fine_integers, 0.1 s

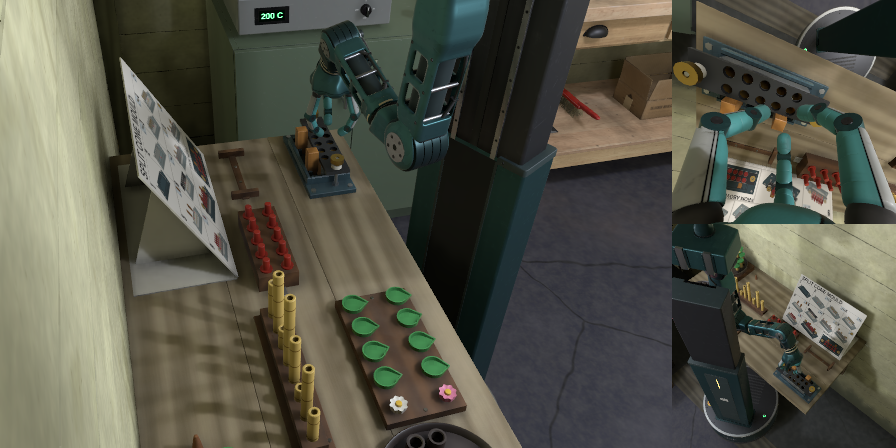R -23 -334 947, 0 0 -100, 60 80 0, 37, tips 0 -28 152, 23 13 152, -23 13 152. Base. Camera 910 544 1741, -57 -51 -64, -70 71 6
-2290,-33363,94750,-9921,-29769,31,3696,0,-2750,15221,2293,1324,15216,-2283,1318,15192,0,0,0

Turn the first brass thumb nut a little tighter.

-247,-29506,94454,-8237,-30347,-20,3731,0,-2758,15219,2328,1329,15226,-2266,1293,15160,15,0,4
